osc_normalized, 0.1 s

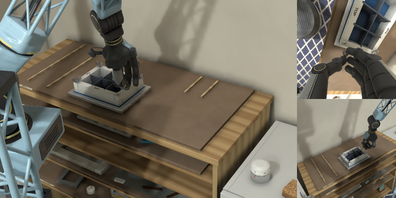R 555 -182 125, 20 -8 -98, 98 0 21, 0, tips 0 -11 175, 30 7 177, 0 11 178, -30 6 176. Camera -851 -687 1010, 80 25 -54, 25 -97 -6

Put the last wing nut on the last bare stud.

[-0.001, 0.029, -0.016, -0.032, -0.002, 0.000, 1.00, 0.000, 0.000, 0.000, 0.000, 0.000, 0.000, 0.000, 0.000, 0.000, 0.000, 0.000, 0.000]
